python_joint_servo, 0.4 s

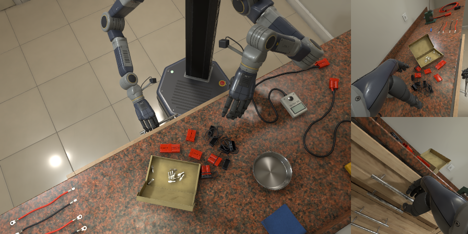R joints 62 36 -100 80 92 -17 -61, 529 -65 799, 35 35 -87, 61 61 50, 27, tips 15 26 124, 21 67 125, 4 68 125, -12 68 122, -28 70 109. L joints 55 84 -49 105 70 -97 45, 499 230 1178, 6 -18 -98, -100 -5 -5, 96, tips 15 12 123, 21 -106 124, 4 -106 125, -13 -107 122, -28 -104 102. Torso joints 602. Camera 972 210 2125, -35 -13 -93, -28 96 -3
right.servo_j([1.087, 0.623, -1.748, 1.395, 1.607, -0.294, -1.059])
right.gripper.move(0.027)
right.move_thumb(0.015, 0.026, 0.124)
right.move_index(0.021, 0.067, 0.125)
right.move_middle(0.004, 0.068, 0.125)
right.move_ring(-0.012, 0.068, 0.122)
right.move_little(-0.028, 0.070, 0.109)
left.servo_j([0.959, 1.460, -0.848, 1.836, 1.219, -1.687, 0.782])
left.gripper.move(0.096)
left.move_thumb(0.015, 0.012, 0.123)
left.move_index(0.021, -0.106, 0.124)
left.move_middle(0.004, -0.106, 0.125)
left.move_ring(-0.013, -0.107, 0.122)
left.move_little(-0.028, -0.104, 0.102)
torso.move(0.602)

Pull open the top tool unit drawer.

right.servo_j([1.039, 0.576, -1.688, 1.332, 1.655, -0.304, -1.158])
right.gripper.move(0.011)
right.move_thumb(0.015, 0.033, 0.124)
right.move_index(0.021, 0.058, 0.125)
right.move_middle(0.004, 0.059, 0.125)
right.move_ring(-0.012, 0.059, 0.122)
right.move_little(-0.028, 0.061, 0.109)
